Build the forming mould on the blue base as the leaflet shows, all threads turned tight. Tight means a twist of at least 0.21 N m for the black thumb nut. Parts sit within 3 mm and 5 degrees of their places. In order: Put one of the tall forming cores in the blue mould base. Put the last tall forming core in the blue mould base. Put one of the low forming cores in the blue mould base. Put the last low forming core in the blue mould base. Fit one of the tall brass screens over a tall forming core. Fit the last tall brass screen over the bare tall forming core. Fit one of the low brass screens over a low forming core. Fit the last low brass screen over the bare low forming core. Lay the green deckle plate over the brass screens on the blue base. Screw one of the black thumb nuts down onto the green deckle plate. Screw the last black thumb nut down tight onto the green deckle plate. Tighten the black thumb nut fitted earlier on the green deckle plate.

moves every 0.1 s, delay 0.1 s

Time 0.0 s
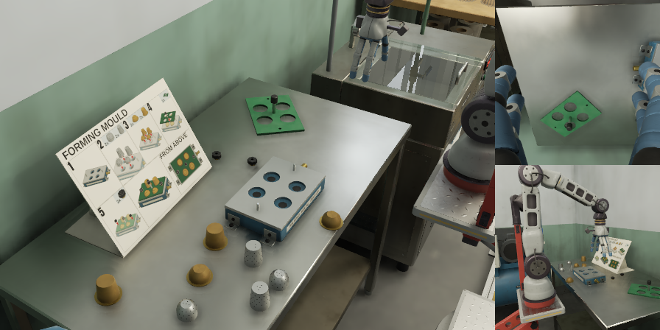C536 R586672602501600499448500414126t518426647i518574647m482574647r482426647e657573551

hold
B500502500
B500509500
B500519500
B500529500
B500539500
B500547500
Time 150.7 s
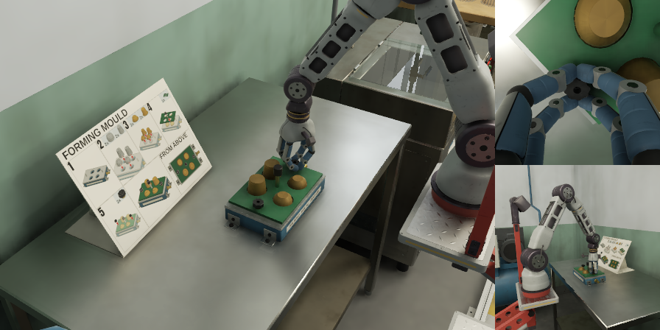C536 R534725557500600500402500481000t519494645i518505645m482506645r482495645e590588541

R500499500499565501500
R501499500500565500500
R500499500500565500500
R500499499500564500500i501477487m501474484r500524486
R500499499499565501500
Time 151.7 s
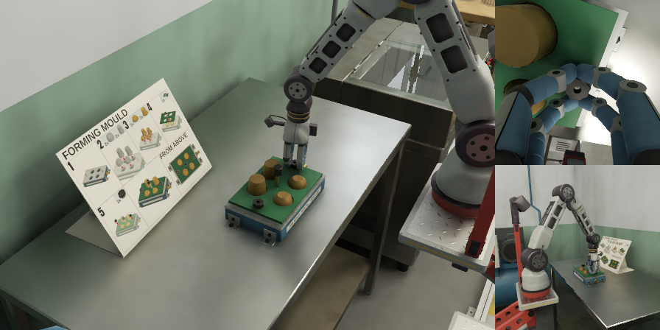C536 R534725557500600500546500589000t519494645i518505645m482506645r482495644e590588541

R500499500500565500500
R500499500499564500500i501478488m501474485
R500499500499565500500
R500499500500552500500t499509496i501488494m501486493r500513494
R500498500500529500500t500501500i500499500m500499500r500501500
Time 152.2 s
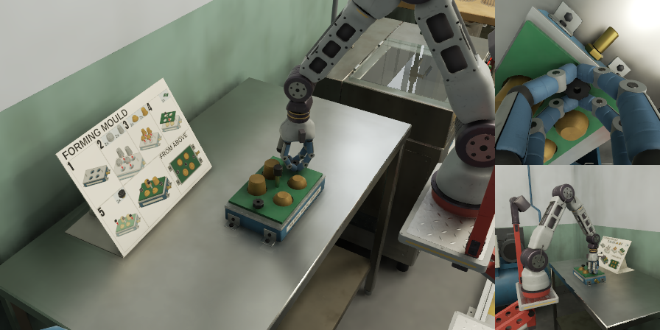C536 R534725557500600500600500503000t519494645i518505645m482506646r482495645e590588541

Rt500499500i500501500m500501500r500499500
R500497500
R500496500500485500500t500499499i500500499m500500499r500500499
R500494500500462500500i500501499m500501499r500500499
R500493500501443500500t500495499i500504499m500505499r500496499
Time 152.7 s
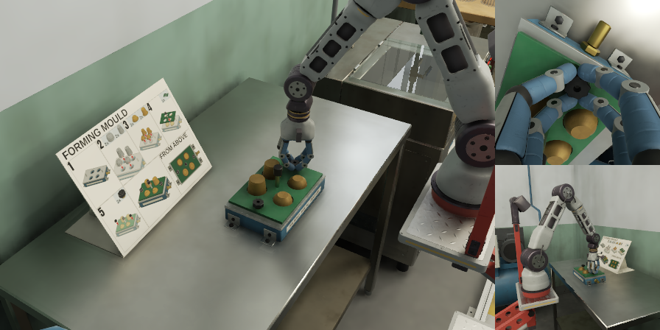C536 R534725557500600500600500508001t519492645i518509646m482508646r482491646e590587541

R500495500501436500500t499491501i500508500m500510500r500492500
R500497500500435500500t499489501i500509500m500511500r500490500
R500500500500435500500t499494501i500507501m500509501r500493501
R500500500500435500500t500499501i500503501m500503501r500497501
R500500500501435500500i500500501m500499501
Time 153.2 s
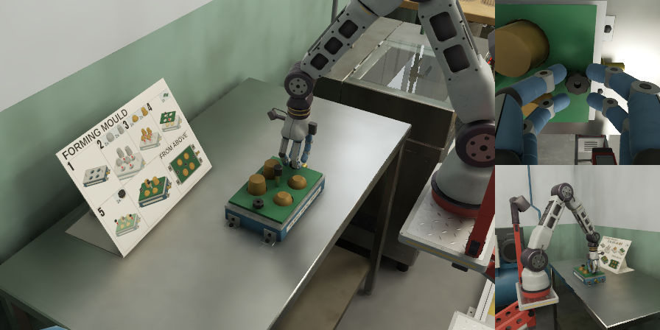C536 R534723557500600500528500596021t518481646i518518646m482519646r482482646e592587541

R500500500501436500500
R500500500501436500500
R500501500500435499500
R500500500500435499500
R500500500500435500500
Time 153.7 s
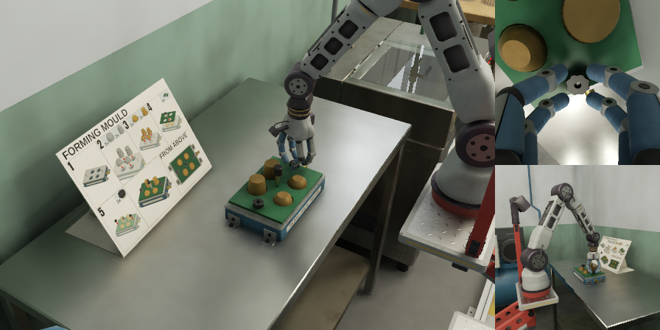C536 R534723557500600500426500567019t519483647i518517646m482517647r482482646e592587541

R500500500501435500500
R500500500501435500500
R500500500500435500500
R500500500500435500500
R500500500501435499500
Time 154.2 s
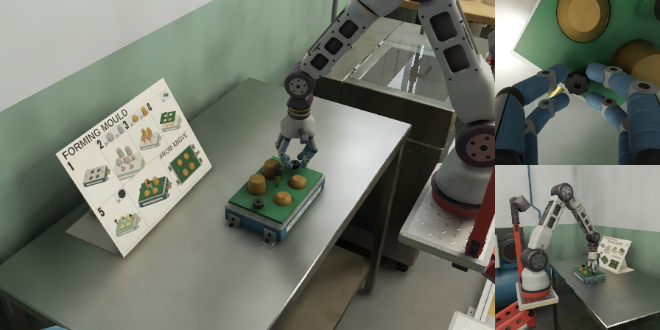C536 R534723557500600500407499463019t519483647i518517646m482517647r482482646e592587541

R500500500501435499500
R500500500500436500500
R500501500500436500500
R500502500501435500500
R500503500501435500500
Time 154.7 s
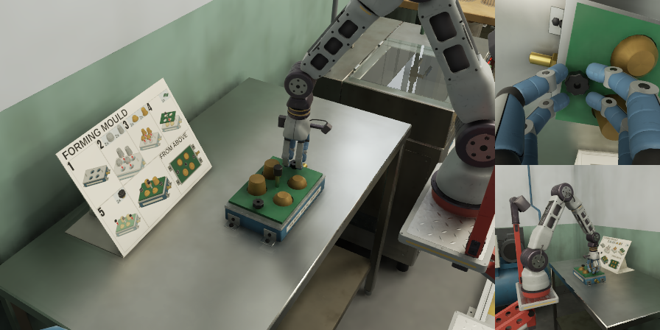C536 R534723557500600500493500400019t519483647i518517646m482517647r482482646e591587541

R500503500500435500500
R500503500500435499500
R500504500501435500500
R500503500501449500500t500504500i500497500m500496500r500503500
R500501500500474500500t500505500i500495500m500495500r500504500
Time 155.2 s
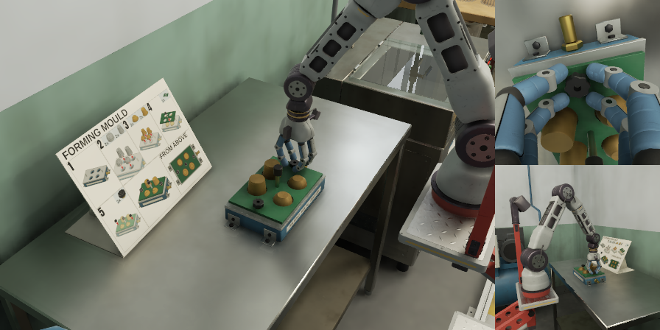C536 R534725557500600500580500441018t519483647i518517646m482517647r482482646e590587541

R500500500t500505500m500495500
Rt500505500i500495500m500495500r500504500
Rt500505500i500495500m500495500r500504500
Rt500505500i500495500m500495500r500504500
Rt500506500i500495500m500494500r500504500
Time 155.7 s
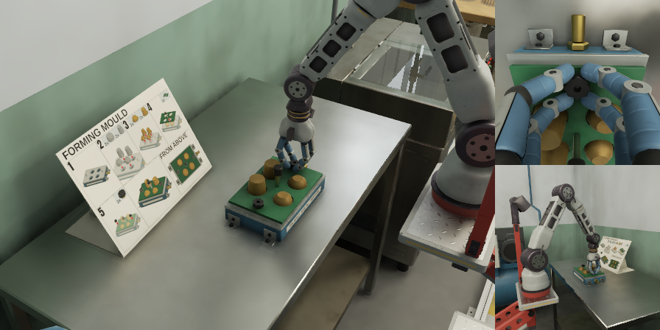C536 R534725557500600500587500451005t519490647i518511647m482511647r482488646e590588541

R500500500500504500500i500494500m500494500r500504501
R500500500500525500500r500505500
R500500500500548500500m500495499r500505500
R500501500500561500500t499507497i500493497m500491496r500506497
R500501500500563500500t499513494i500483492m500481491r500516493
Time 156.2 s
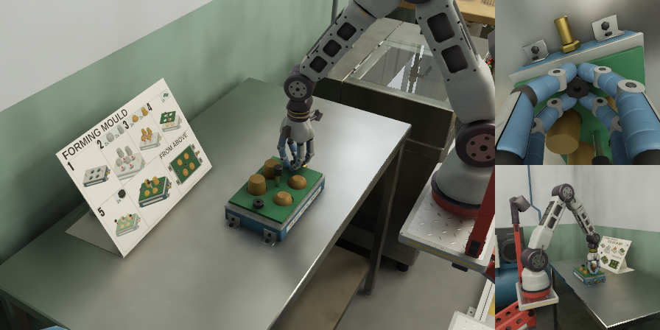C536 R534725557500600500550500413000t519493648i518508648m482508648r482491647e590587541

R500501500500564500500t500519490i500475486m500473485r500524487
R500500500499564501500t500523487i500469481m500468480r500529483
R500500500499564501500t499517490i500476485m500474484r500523486
R500499500500564500500t498514492i500478487m500477486r500521488
R501499500500564500500t498515492i500477487
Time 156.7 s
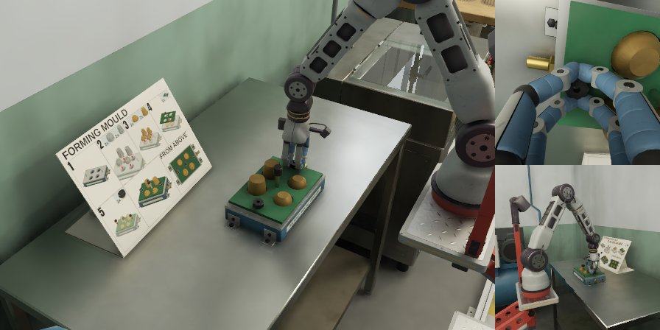C536 R534725557500600500445500416000t520498646i518505646m482503646r482495645e590588541

R501499500500564500500t498516491i500475485m500475485r500522487
R501499500499564500500
R501499500499564500500t498515492i500476486m500476486r500521488
R501499500500564500500
R501499500500564500500
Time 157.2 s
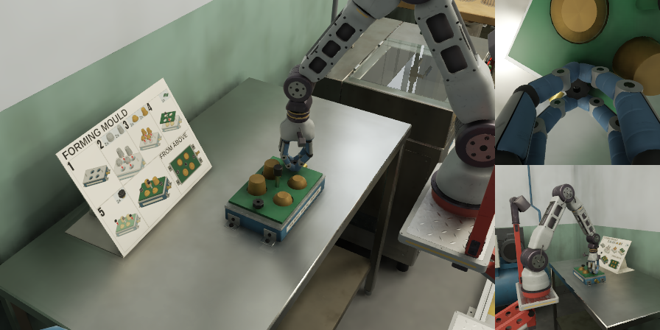C536 R534725557500600500400500500000t520498646i518505646m482503646r482496645e590588541

R501499499500564500500t498514492i500477487m500478487r500520489
R501499499500564501500i500478487r500519489
R501499499500564501500r500520489
R500499499499564500500i500477486m500477486r500520488
R500499499499564500500t498515491i500476486r500521488
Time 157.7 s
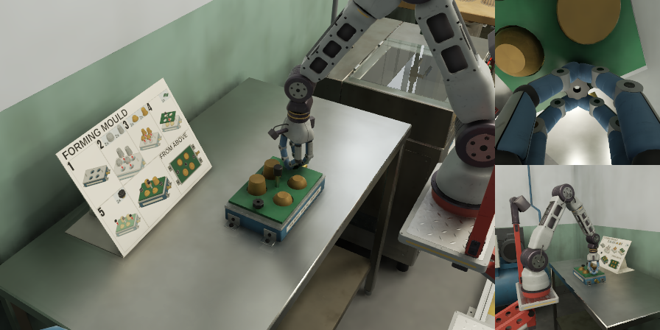C536 R534725557500600500465500594000t520497646i518505646m482504647r482496645e590588541

R500499500499562500500t498516491m500475485
R500499499500551500500t498519490i500473484m500472483r500523486
R500499499500538500500t498521488i500472482m500470481r500523485
R500499499500524500500i500473483
R500500500500497500500
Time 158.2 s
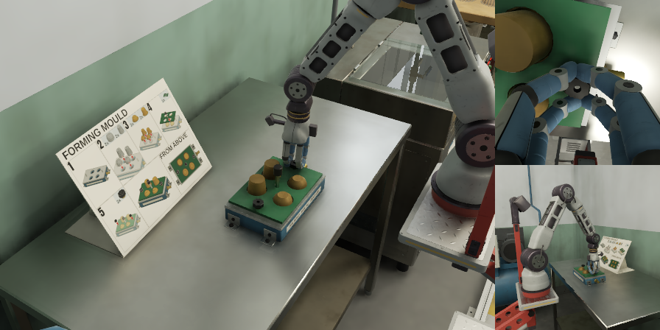C536 R534725557500600500541500591000t521495647i518504646m482507647r482499644e590588541

Rt498519490i500476486m500472484r500518489
Rt498522488i500473483m500468481r500521486
Ri500472482m500470481
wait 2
R500500500500504500500
R500499500500509500500
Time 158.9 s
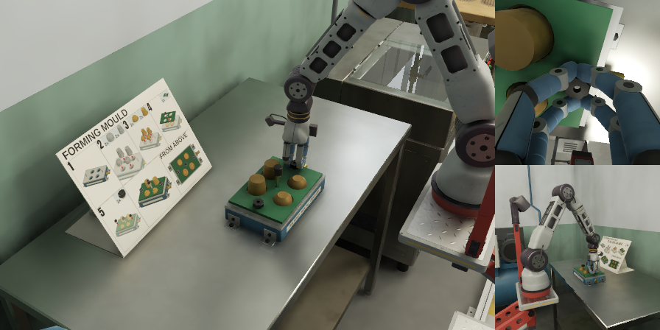C536 R534725557500600500533500594000t521495647i518504646m482505647r482498644e590588541

R500499500500513500500
R500499500499513500500
R500499500499509500500
Rt498523487
hold
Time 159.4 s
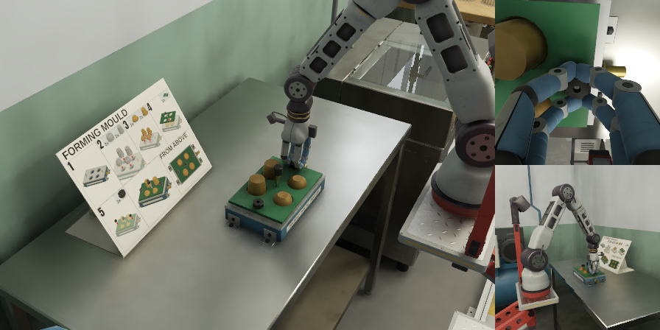C536 R534725557500600500547500589000t520494647i518503646m482507648r482499644e590588541

Rt498518490i500479487m500474485r500515490
Rm500473485
Rt498523487i500474482m500467480r500521486
Rt498522488i500475484m500470482r500519488
Rm500469482
R500498500t498523487i500474483m500468480r500521486
Rm500467480
Rt498521489i500476485m500470483r500518489
hold
Rt498523487i500474483m500467480r500521487
R500498500500499500500t498521488i500476485m500471482r500518488
R500498500500496500500t498510493i500489492m500484490r500506495
R500498500500493500500t498495498i500507499m500502497r500490501
R500498500500491500500t499489500i500514501m500511500r500484503
R500497500500492500500t499490500i500517501m500512500r500482503
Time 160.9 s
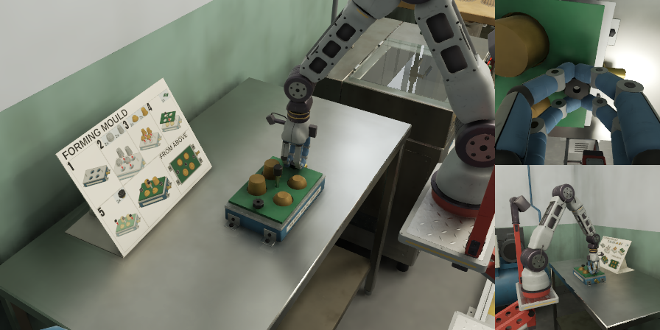C536 R534726557500600500538500593000t519489646i518504644m482509646r482496643e590588541

R500497500500494500500i500518503m500512501r500481504
R500498500500496500500t499498500i500516502m500505500r500483503
R500500500500496500500i500504501m500501500r500494501
R500500500500497500500i500498500r500502500
R500499500500498500500m500498500r500505499
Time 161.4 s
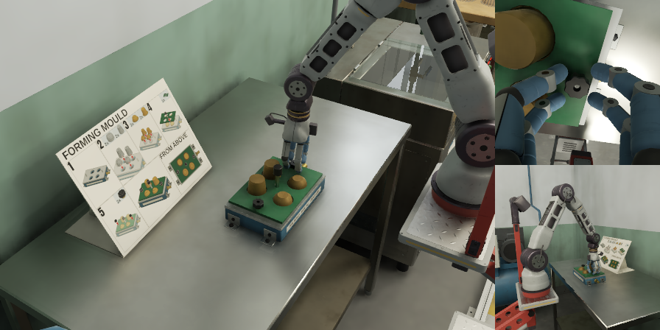C536 R534725557500600500530500596023t518483647i518521647m482519646r482478647e590587541

R501494500500498500500t500498500i500498499m500501500r500503499
R501487500
R500479499500496500500i500501500
R498471497500490500500
R496467494500477500500
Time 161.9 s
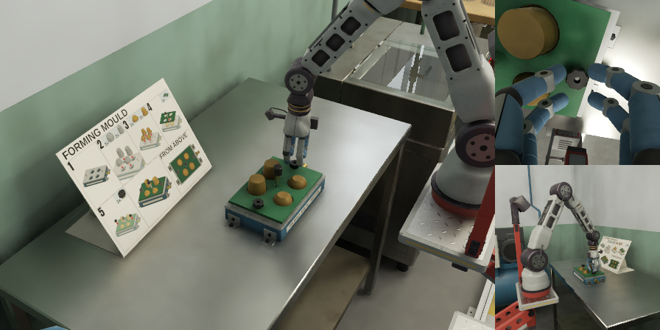C536 R534717556500600500522500597023t518481647i518519646m482520647r482481646e596584539

R493469489500460499500
R490475484501446499500
R486480479501441500500
R485485476500440500500
R483489474500440499500
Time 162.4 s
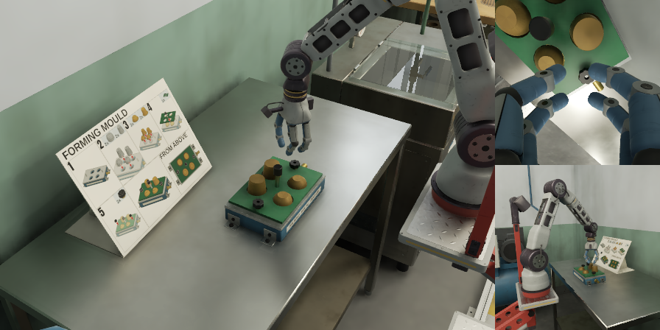C536 R528705548500600500440500580023t518481647i518520647m482520647r482481646e601582534

R483493473500440500500
R482496473500440500500
R483498473500440500500
R482500472500440499500
R483501472500440500500
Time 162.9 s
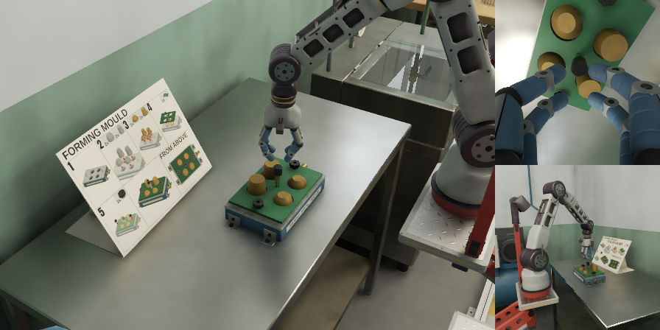C536 R520702534500600500401500489023t518481647i518520647m482520647r482481646e596583529

R482502472500440500500
R482504473500440500500
R483509474500440500500
R484513475500440500500
R486518478500440500500
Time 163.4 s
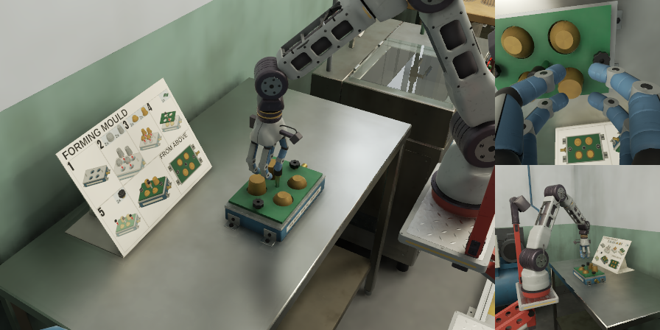C536 R512706520500600500460500408023t518481647i518520647m482520647r482481646e589587524

R488523482500443500500
R492528487500448500500
R494529491500460500500
R497528496500478500500
R499524499
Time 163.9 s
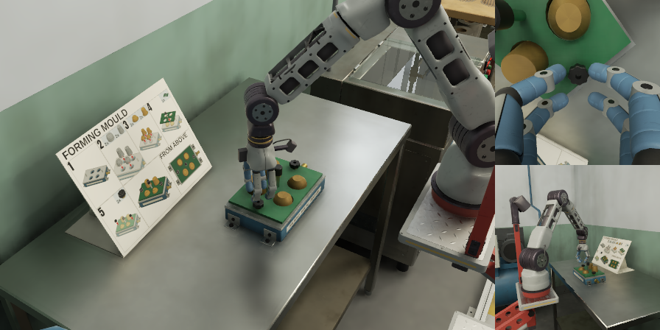C536 R508719514501600500535500406023t518481647i518520647m482520647r482481646e579594521

R500519500
R500513500t500503500i500497500m500497500r500502500
R500506500500502501500t500505500i500495500m500495500r500504500
hold
Rt500505500i500495500m500495500r500504500
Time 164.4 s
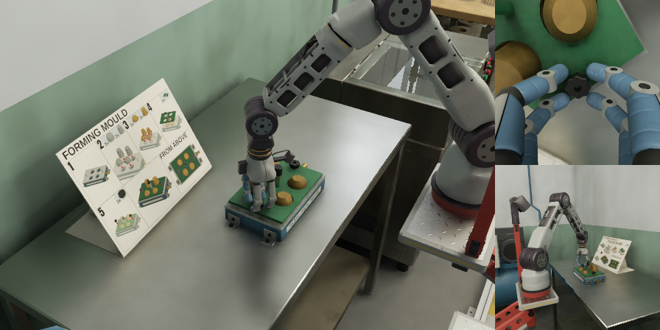C536 R508725514500600500534500406015t518485647i518516647m482516647r482484646e576596520

Rt500505500i500495500m500495500r500504500
Rt500505500i500495500m500495500r500504500
Rt500505500i500495500m500495500r500504500
Rt500505500i500495500m500495500r500504500
Rt500505500i500494500m500495500r500504500
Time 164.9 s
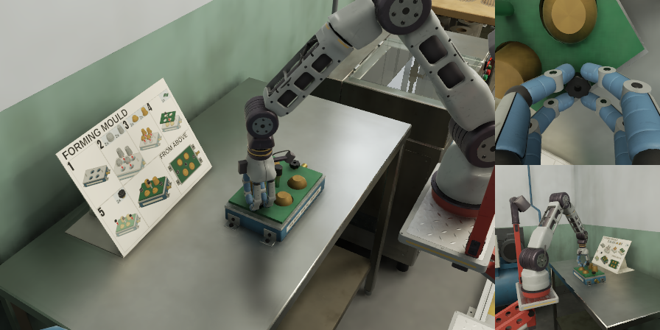C536 R508724514500600500534500406003t518491647i518510647m482510647r482489647e576596520

R500501500t500505499i500494499m500494499r500505500
Ri500494499m500494499r500505500
Rt500504499r500506500
Rt500506498i500492497m500492497r500506497
Rt500514494i500481491m500481491r500517491
Rt500521489i500471483m500471483r500527484
R500501500500503500500
R500500500500523500500t499515491i500478487m500478487r500520489
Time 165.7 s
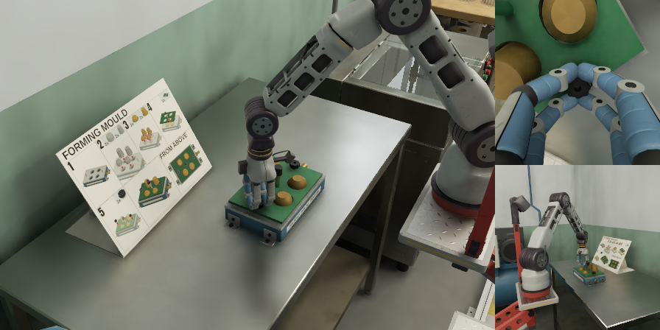C536 R508725514500600500534500406000t519496646i518505647m482506647r482495646e576596520

R500500500500546500500t498516491i500476486m500476486r500522488
R500500500499561500500t498518490i500473484m500473484r500524486
R500500500499564500500t498513493i500479489m500480489r500518491
R501500500499565500500
R501500500500565500500
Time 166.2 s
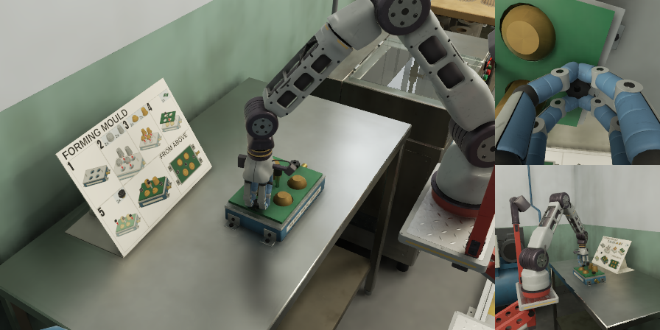C536 R508725514500600500451500413000t520497646i518504646m482505646r482496645e576596520

R501500500500565500500t498516492i500477487m500477487r500520489
R501500500499565500500t498518490i500474484m500474484r500522486
R501500500499565500500t498520488i500472482m500472482r500525484
R501500500499564500500
R500500500500553500500
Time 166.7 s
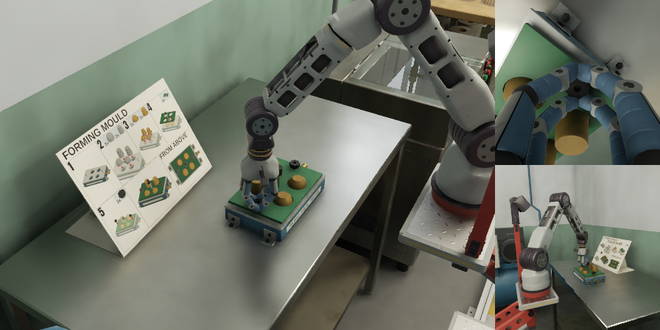C536 R508725514500600500400500505000t520496646i518504646m482505646r482497645e576596520

R500500500500540500500
R501500500500526500500
R501499500500517500500r500523485
R501499500500512500500
R500500500500510500500t498521488
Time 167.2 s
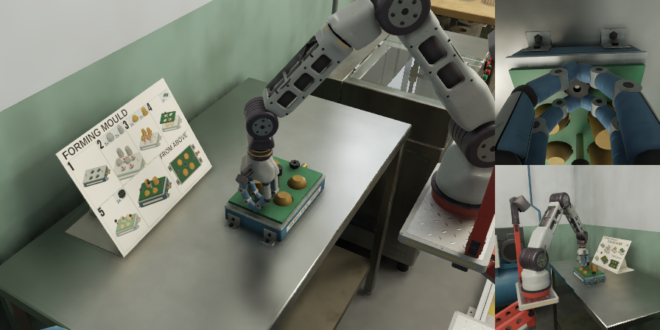C536 R508725514500600500417500556000t520495647i518503646m482506646r482498645e576596520

R500500500500510500500
R500500500500510500500
R500500500500498500500
hold
hold
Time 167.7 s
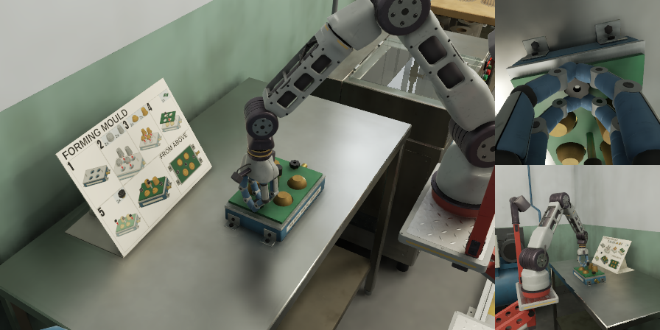C536 R508725514500600500421500562000t520494647i518504646m482505646r482498644e576596520

R500500500500500500500
hold
R500500500500502500500
R500500500500506500500
R500500500500510500500
R500500500500512500500
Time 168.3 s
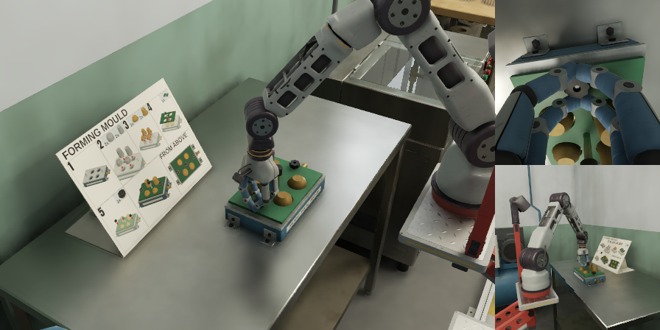C536 R508725514500600500424500565000t520494647i518503646m482506646r482498644e576596520

R500500500500512500500
hold
hold
R500500500500497500500i500473483
R500500500500494500500t498517490i500478486m500476486r500517489
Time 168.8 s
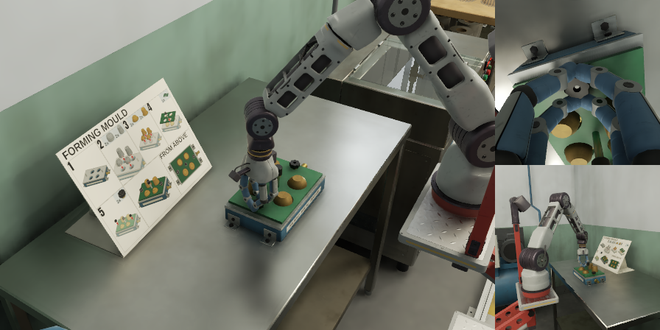C536 R508725514500600500432500573000t520494647i518503646m482506646r482499644e576596520

R500500500500491500500t498504496i500494495m500492495r500502497
R500500500500491500500t499491500i500510500m500508500r500488502
R500500500500492500500t499489500i500514501m500512501r500485502
R500499500500495500500t499490501i500516502m500514502r500484503
R500499500500496500500i500515502m500511501r500484503
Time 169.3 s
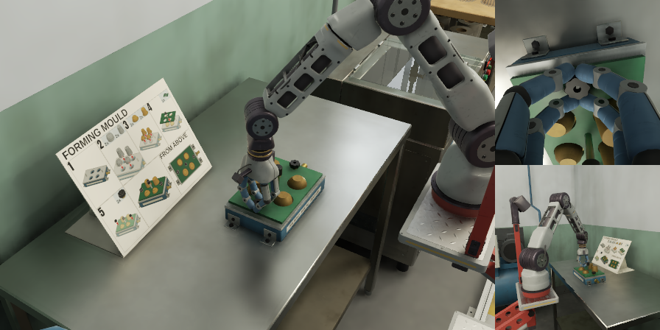C536 R508725514500600500422500563004t519488646i518507645m482510646r482493644e576596520

R500499500t499498500i500508501m500504500
R500499500500498500500i500501500m500499500r500499500
R500496500500498500500t500498500i500499500m500501500r500501500
R500489499t500494500i500502500m500504500r500498500
R500480498t500491500i500507500m500508500r500494500
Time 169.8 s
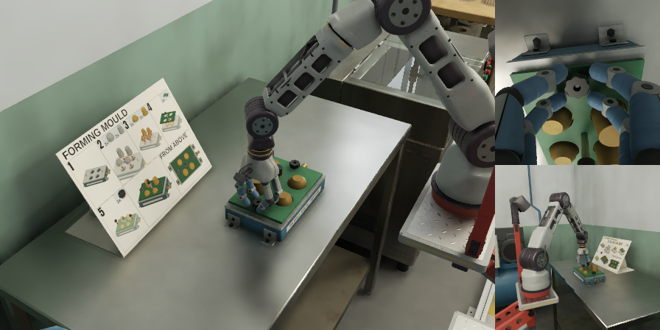C536 R508724514500600500419500559023t519481647i518520647m482519647r482480647e577595520

R501467496500502500500t500489500i500510500m500510500r500490500
R504456494500504500500t500490500i500511500m500511500r500490500
R512449491500506500500
R520450488500507500500
R526456485500506499500
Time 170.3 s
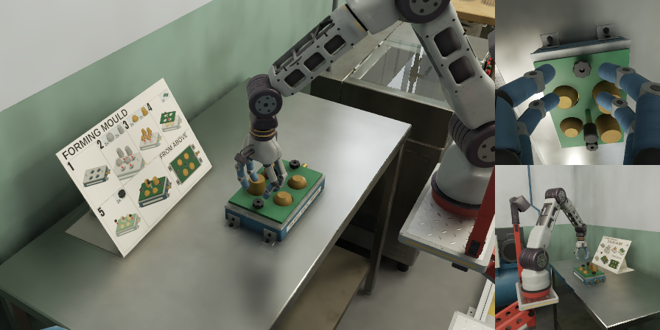C536 R511705511499600500423499563048t519468647i518532647m482532647r482468647e591586520

R528464484500505499500
R525475487
R518483491
R509492495
hold
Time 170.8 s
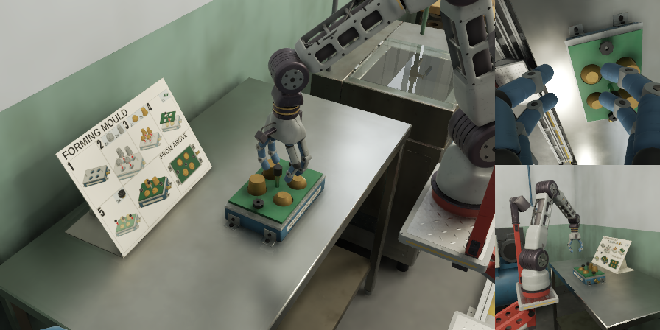C536 R522690505500600500426500568050t519467647i518533647m482533647r482468647e604580519

hold
hold
hold
hold
hold
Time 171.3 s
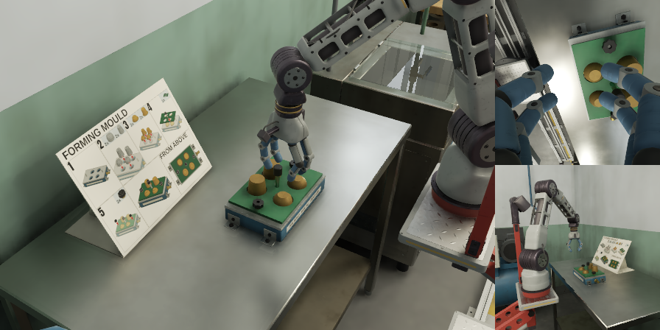C536 R523690505500600500426500568050t519467647i518533647m482533647r482468647e604580519

hold
hold
hold
hold
hold
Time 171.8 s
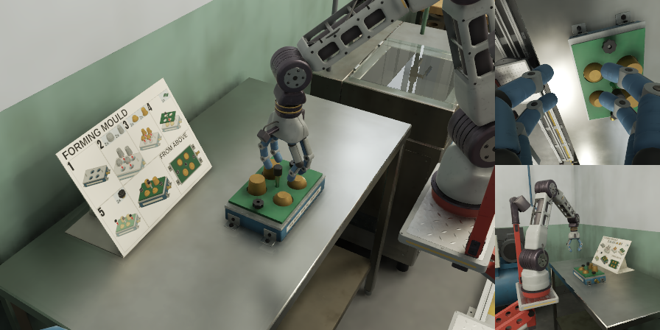C536 R523690505500600500426500568050t519467647i518533647m482533647r482468647e604580519

done
